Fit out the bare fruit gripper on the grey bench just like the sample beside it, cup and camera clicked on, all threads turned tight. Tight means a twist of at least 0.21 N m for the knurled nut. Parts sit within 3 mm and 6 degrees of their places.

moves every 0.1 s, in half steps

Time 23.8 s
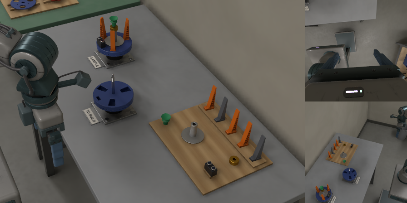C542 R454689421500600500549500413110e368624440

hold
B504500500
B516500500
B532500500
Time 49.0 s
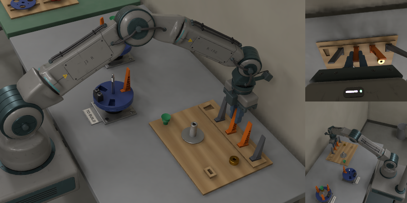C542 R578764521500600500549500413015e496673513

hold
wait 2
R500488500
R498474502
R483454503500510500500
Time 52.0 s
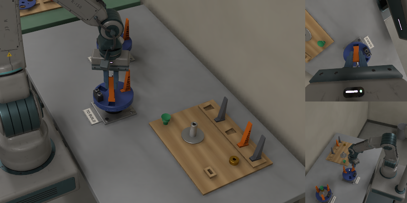C542 R478745534500600500400500502016e414630512

R500506500500500500500
hold
hold
hold
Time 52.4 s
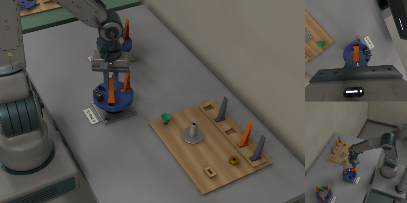C542 R478745534500600500400500502016e414630513

R500504498
R503508496
R503512496
R500512498
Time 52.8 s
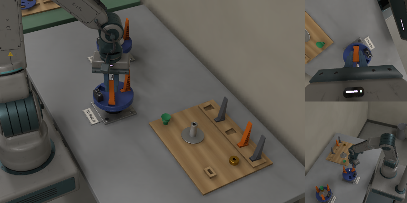C542 R478747533500600500400500502016e415630514

R500514500
R500514500
R500514500
R500512500
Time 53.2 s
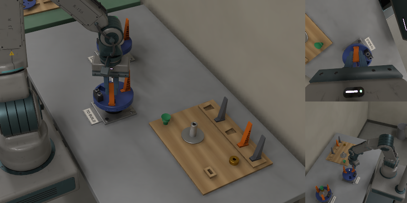C542 R478750533500600500400500502016e416631516

R500510500
R502508500
hold
hold
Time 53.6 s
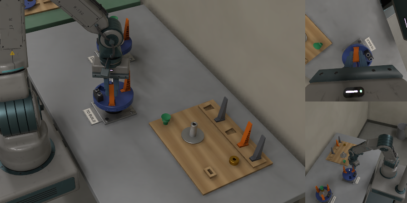C542 R478751533500600500400500502016e417632517

R500502500500502500514
hold
hold
hold
R500498498
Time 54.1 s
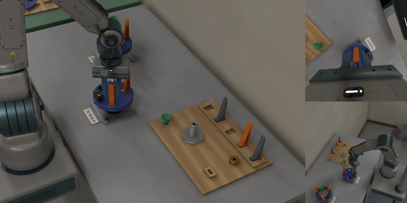C542 R478751533500600500400500503030e417632517

R500486500
R500470500
R500446500
R504424499500496500500
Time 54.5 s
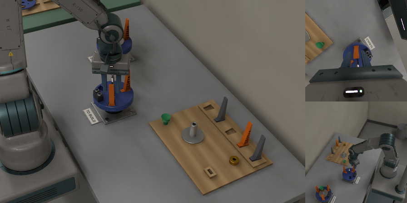C542 R478746533500600500400500503030e415630513

R520402494500486500500
R541390490500474500506
R571400481500458500500
R592418475500446500500
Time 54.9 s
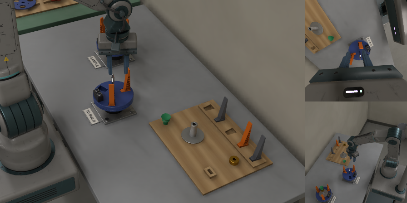C542 R486725531500600501401500485036e416625499

R601442473498440500500e556500507
R597460474498440500500e545514550
R594478478498440500500e551522561
R600486477500440500500e566522550
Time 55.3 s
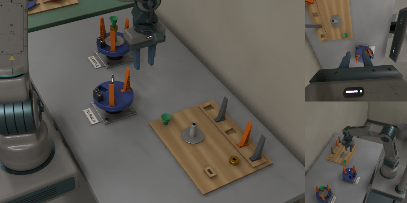C542 R506716527500600499416500446036e427626504

R608492470502438500500e577526544
R610498471500434500500
R612506471500432498500
R616512470500432498500
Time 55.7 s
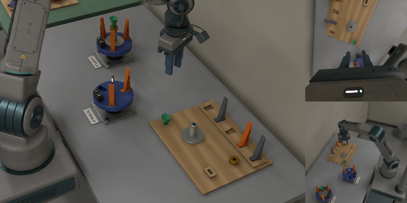C542 R528716522500600500448500414036e444633513

R619516466500432498500
R618522468500430500500
R618530468500430500500
R620540469500432498500
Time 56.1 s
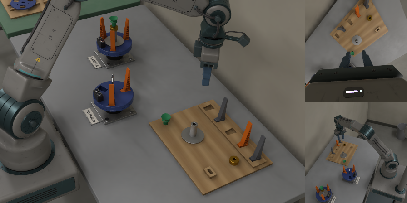C542 R552720515499600500494500400036e466643514

R620548469500434498500
R616558470500438498500
R607568472500446498500
R592578477500458498500e586590478
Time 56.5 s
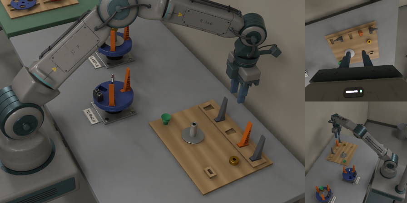C542 R575732509499600500537500407036e489659508

R571580483500470498500e566580484
R545576490
R521560496
R506542501
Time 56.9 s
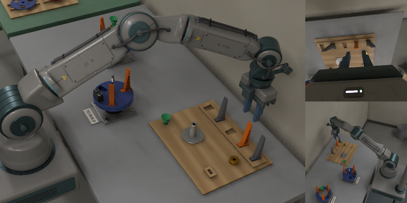C542 R585747507499600500549501413036e499672506

R502524500
hold
hold
hold
hold
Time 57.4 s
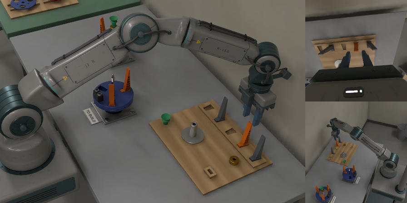C542 R586750507500600500548500413036e500673506

hold
R500514500500498500500
R500530500
R500548500
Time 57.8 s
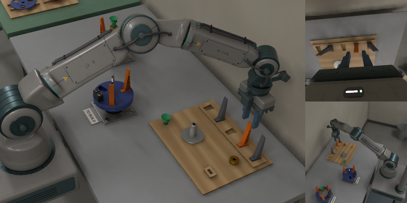C542 R586754507500600500549500413036e500674507

R500554500
R500550500
R500538500
R500522500
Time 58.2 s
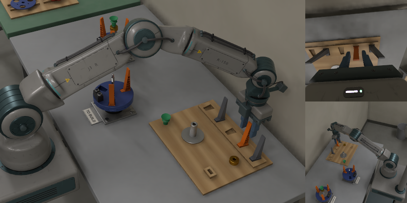C542 R586763507500600500549500413036e502678507

R500510500
R500504500
hold
hold
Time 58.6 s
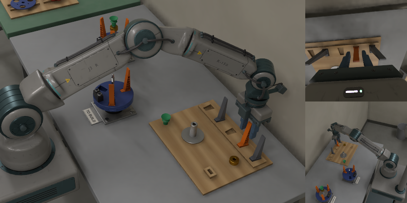C542 R586764507500600500549500413036e502679507

R500500500500500500464
hold
hold
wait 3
R500486500
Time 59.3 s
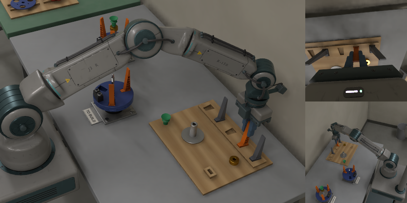C542 R586764507500600500549500413016e502679507

R498470502
R493446503500498500500
R487426506500494500500
R469406510500482500500e462440509
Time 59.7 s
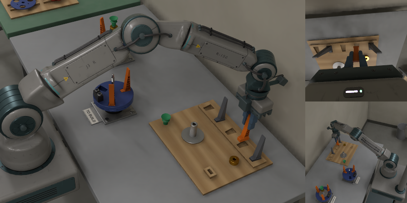C542 R585755508500600500551500414016e499673507

R449394519500472500500
R431396529500462500500
R420404533500456500500
R410416535500450502500
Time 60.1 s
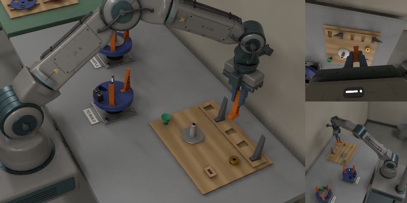C542 R572734513501600500570500429016e486656509

R403422538500448502500
R398430541498444502500
R394438542498442502500
R391444544500440502500
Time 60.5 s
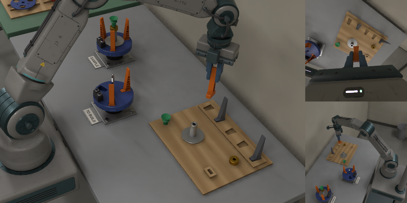C542 R552720520501600500592499460016e467640506

R389450545500440502500
R387456545500438502500
R383464546500438502500
R382470548500438502500
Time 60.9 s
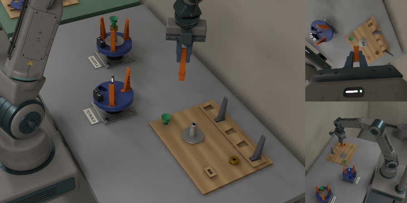C542 R529710529500600500600500502016e449629499

R382478548500436500500
R381486548500436500500
R381494548500438502500
R381506548500440502500
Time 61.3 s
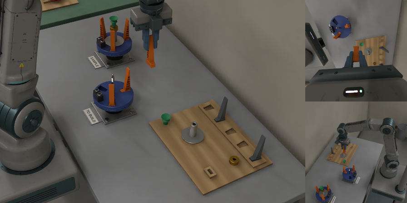C542 R505707538501600500589500545016e435624489

R382518548500442502500
R387534547500444500500
R393550544500448500500
R405572538500458502500
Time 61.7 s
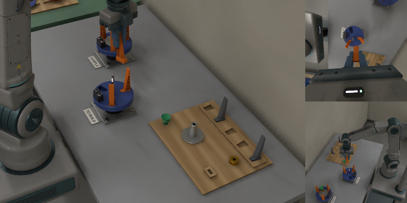C542 R481714548501600500565500576016e429622485

R420588533500468502500
R442602523502480500500
R462604515502490500500
R480590506
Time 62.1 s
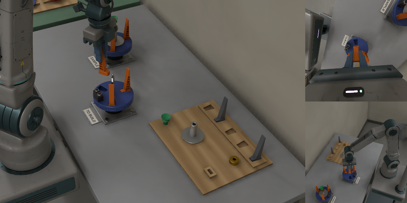C542 R468733553500600500552500586016e430623491

R491572502e511512547
R498550500e508510534
R500530500
R502514500
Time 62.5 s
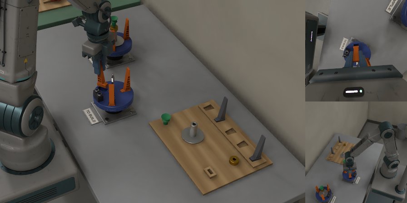C542 R467745553500600500552500586016e433625499

R500504500
hold
hold
hold
R498504502
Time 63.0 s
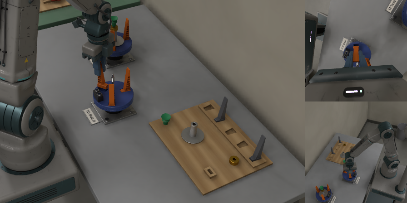C542 R467745553500600500552500586016e433626499

R495510505
R495514503
R500514502
R500512500
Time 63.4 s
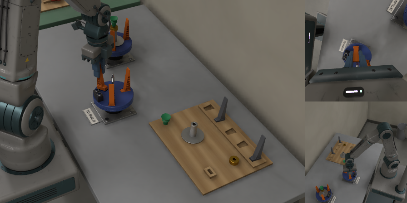C542 R467748554500600500552500586016e433626501

R500512500
R500514500
R500514500
R500512500
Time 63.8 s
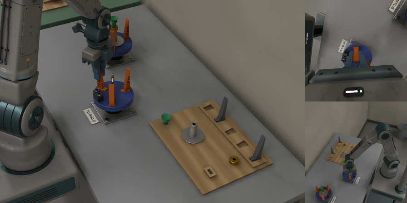C542 R467751554500600500552500586016e434627503

R500508500
hold
hold
hold
R500500500500500500514
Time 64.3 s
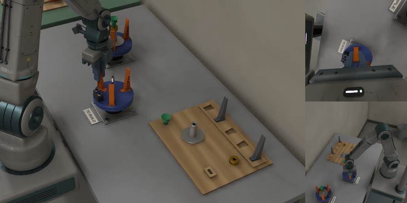C542 R467751554500600500552500586016e435627504

hold
hold
hold
R500494498
R500482498
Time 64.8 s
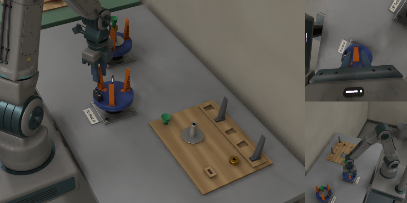C542 R467751554500600500552500586030e435627504

R500462498
R502438500
R525432489500500500512
R563444470
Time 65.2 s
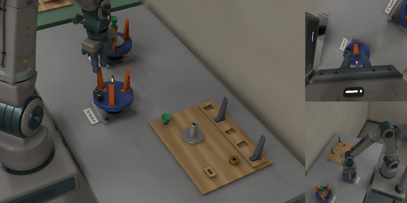C542 R468740553500600500552500586034e432625496

R595468451
R608486446
R611500442
R613508443
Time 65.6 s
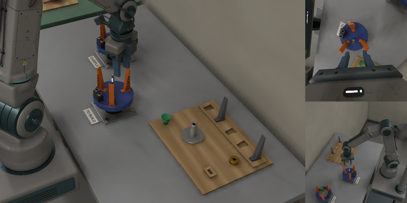C542 R489736543500600500552500586042e437625495

R613514443
R613518445
R611522444e562524528
R611526444
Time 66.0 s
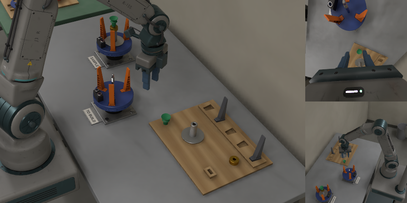C542 R512740532499600500552500586042e449629499

R608532446
R608538446
R602544449
R593552453
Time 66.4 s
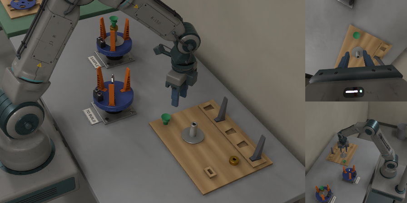C542 R534747521499600500552500586042e465637503

R572556463
R547558477
R524550491
R509536498
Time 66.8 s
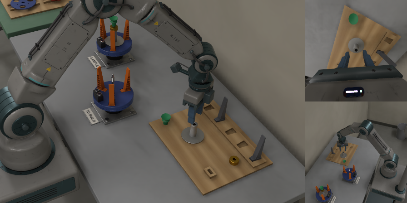C542 R545759516499600500552500586042e477645503

R502520500
hold
R498502500
hold
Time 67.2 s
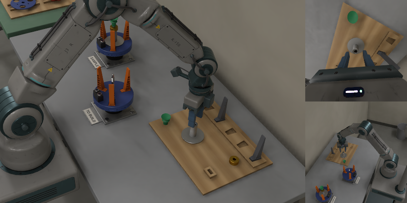C542 R545761516500600500552500586042e478646504

hold
hold
R498512500
R498524502e506512511
R498540502
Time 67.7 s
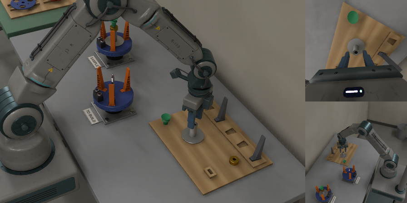C542 R545764516500600500552500586042e479647504

R498546502
R498542500
R500532498
R500518500
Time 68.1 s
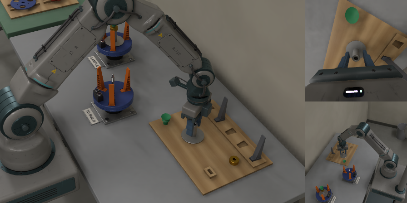C542 R544772516500600500552500586042e482651506

R500510500
hold
hold
R500500500500500500460
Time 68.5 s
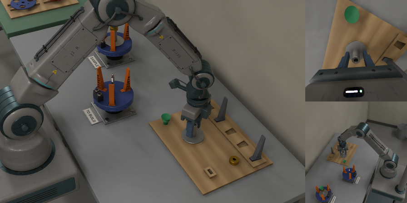C542 R544773516500600500552500586042e483652506

R500500500500500500460
R500500500500500500476
hold
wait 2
R498486500
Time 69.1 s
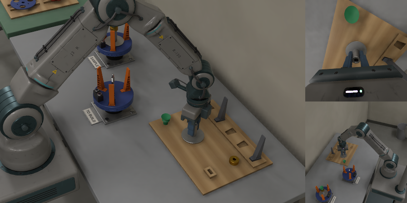C542 R544773516500600500552500586021e483652506

R496472501
R484452507500498500500
R466438516500496500500
R446422528500492500500
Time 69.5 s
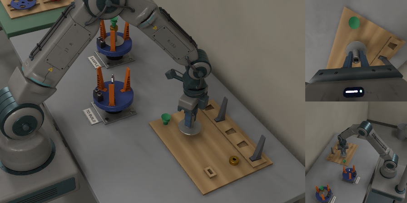C542 R540763518500600500550500586021e477646505

R426418536500490500500
R415420540500488500500e410442492
R408424543500488502500
R406430545500488502500
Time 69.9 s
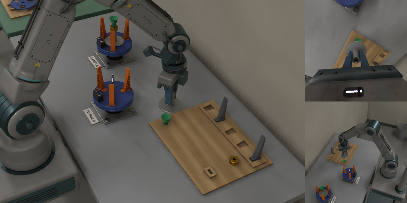C542 R523747526500600500543500590021e460634503

R403434546500486502500
R401438548500486500500
R399440549500486500500
R399446549500488502500
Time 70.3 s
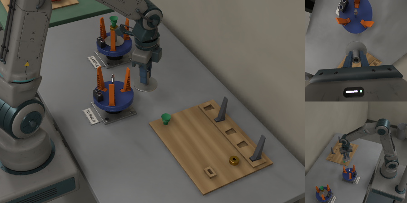C542 R502734535501600500534500594021e443627496

R399452549500488502500
R399462549500488502500
R405474547500488500500
R428502535500492502500
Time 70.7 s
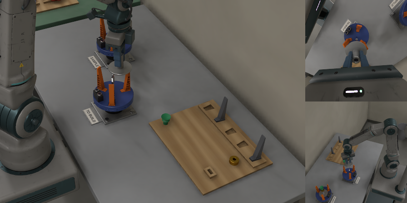C542 R482728545501600500526500596021e432623489

R457524522
R480532510
R493526505
hold
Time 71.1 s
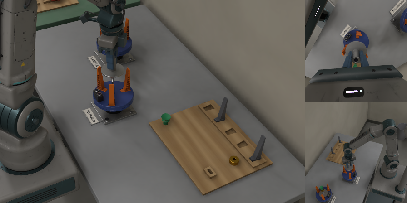C542 R478733547500600500526500597021e432624491

hold
hold
R500500498
hold
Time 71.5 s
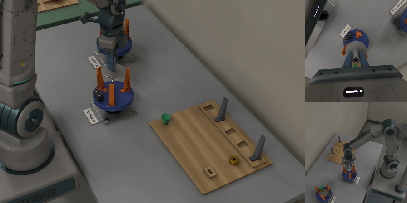C542 R478733547500600500526500597021e433624491

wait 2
R498502500
R498508500
R498512500
R500514500
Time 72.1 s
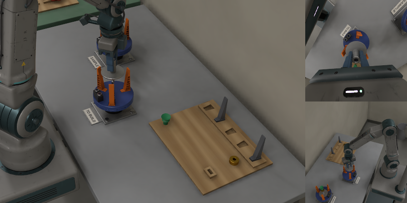C542 R478735547500600500526500597021e433624492

R500516500
R500520500
R500526500
R500532500
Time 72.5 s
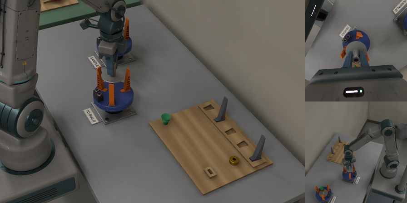C542 R478739547500600500526500597021e435625494

R500542500
R500550500
R502554500
R500552498
